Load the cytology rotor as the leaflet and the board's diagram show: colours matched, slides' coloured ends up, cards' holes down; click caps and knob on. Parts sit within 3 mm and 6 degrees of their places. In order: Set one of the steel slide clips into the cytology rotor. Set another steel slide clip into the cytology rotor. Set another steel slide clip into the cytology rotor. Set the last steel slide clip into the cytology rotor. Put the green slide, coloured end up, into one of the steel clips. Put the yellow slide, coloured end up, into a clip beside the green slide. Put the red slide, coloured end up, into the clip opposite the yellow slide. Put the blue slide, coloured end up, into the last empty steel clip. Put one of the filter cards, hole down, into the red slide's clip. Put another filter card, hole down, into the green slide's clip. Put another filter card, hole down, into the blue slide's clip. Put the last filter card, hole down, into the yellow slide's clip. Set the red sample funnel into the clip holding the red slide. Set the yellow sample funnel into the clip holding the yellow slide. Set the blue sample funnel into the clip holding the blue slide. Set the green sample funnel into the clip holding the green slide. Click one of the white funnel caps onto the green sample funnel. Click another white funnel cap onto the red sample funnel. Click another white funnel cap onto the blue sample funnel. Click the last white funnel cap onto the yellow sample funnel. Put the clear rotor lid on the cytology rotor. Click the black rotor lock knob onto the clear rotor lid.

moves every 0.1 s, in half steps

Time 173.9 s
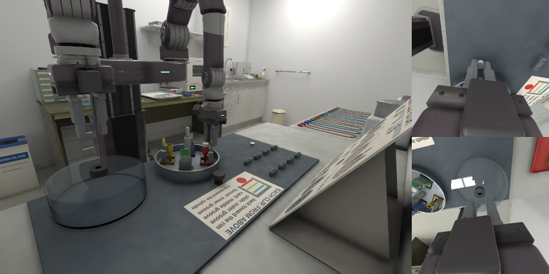C521 R444535344500600500430500429028e426417374 L507566416501600499572499430017e499442429

L483404490500480500500
L466400476502458501500
L447410460502438501500
L431438446500420503500
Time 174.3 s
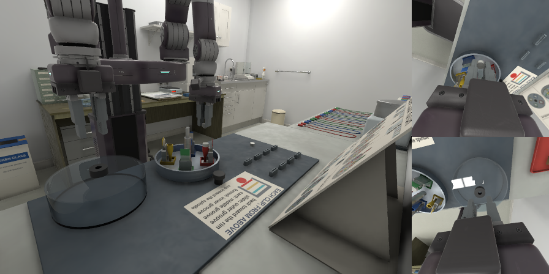C521 R444535344500600500430500429028e426417374 L499546409501600499591498459017e489426434

L426472442500414503500
L443518457500434503500
L466548476499460502500
L486542492
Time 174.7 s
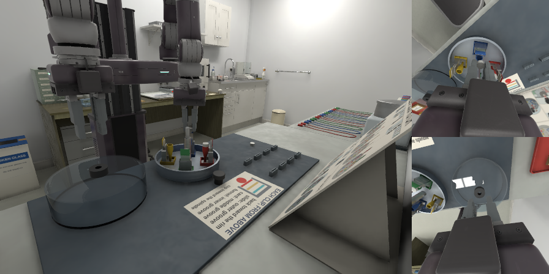C521 R444535343500600500430500429028e426417374 L488551401500600500600500499017e482428428

L496516499
hold
L498498503500498500500
hold
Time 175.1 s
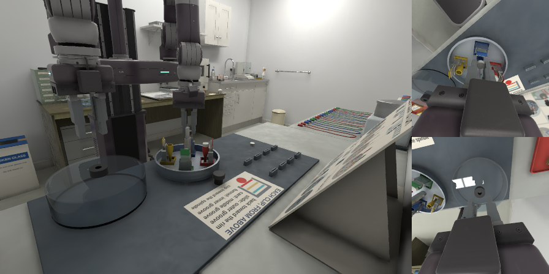C521 R444535344500600500430500429028e426417374 L488551401500600499600500500017e481430427

hold
L500510503
L499518502
L499516502
